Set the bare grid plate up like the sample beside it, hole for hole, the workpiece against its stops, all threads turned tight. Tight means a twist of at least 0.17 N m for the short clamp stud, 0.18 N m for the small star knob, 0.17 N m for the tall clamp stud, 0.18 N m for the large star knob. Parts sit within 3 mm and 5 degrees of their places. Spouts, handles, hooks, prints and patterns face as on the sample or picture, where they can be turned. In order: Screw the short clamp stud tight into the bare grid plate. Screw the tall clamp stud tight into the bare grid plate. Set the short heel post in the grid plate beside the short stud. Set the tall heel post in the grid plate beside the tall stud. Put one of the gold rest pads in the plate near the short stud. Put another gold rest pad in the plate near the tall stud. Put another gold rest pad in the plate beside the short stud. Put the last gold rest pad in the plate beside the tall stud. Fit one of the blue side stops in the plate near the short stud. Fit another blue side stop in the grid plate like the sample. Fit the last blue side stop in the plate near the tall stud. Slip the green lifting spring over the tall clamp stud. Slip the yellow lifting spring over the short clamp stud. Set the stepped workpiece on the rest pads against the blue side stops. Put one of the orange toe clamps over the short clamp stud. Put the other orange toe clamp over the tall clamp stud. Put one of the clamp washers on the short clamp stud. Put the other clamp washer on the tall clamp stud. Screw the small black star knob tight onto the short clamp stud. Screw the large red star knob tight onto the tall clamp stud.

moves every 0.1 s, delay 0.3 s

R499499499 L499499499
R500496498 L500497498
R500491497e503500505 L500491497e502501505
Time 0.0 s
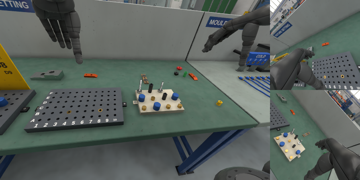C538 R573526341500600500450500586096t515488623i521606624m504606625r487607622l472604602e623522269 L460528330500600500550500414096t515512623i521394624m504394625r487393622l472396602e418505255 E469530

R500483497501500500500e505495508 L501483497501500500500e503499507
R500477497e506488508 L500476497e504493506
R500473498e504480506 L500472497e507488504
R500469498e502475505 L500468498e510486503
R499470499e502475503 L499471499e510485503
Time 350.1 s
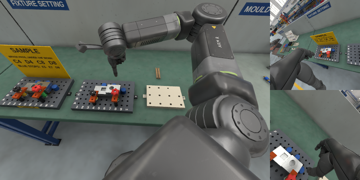C552 R476588357500600500487500599042t515508624i515586625m506544574r490540566l479539559e556536352 L400528294500600500562500421096t515512623i521394624m504394625r487393622l472396602e378517216 E462551

done
